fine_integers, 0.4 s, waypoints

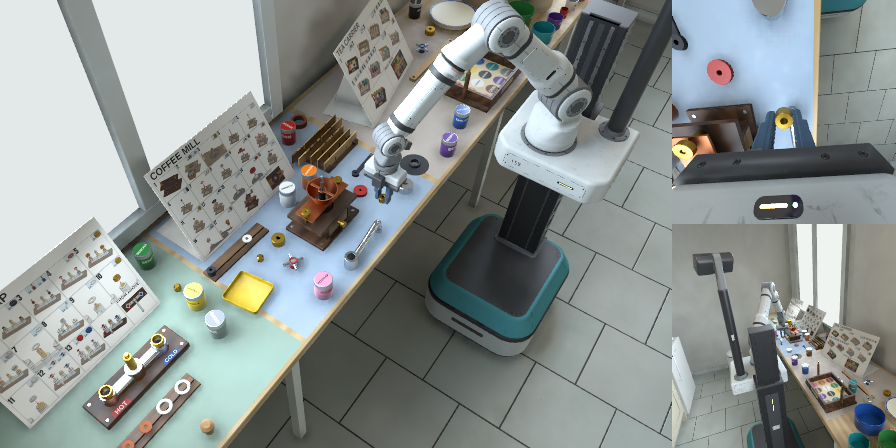R 514 -291 106, 1 0 -100, 0 100 0, 22. Base. Camera 1510 266 1410, -50 -37 -78, -59 81 0
51435,-29113,10640,17,31319,-16,2176,0,0,0

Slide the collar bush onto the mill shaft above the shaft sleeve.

57273,-38285,20723,-44,31362,-68,1684,-14,0,1
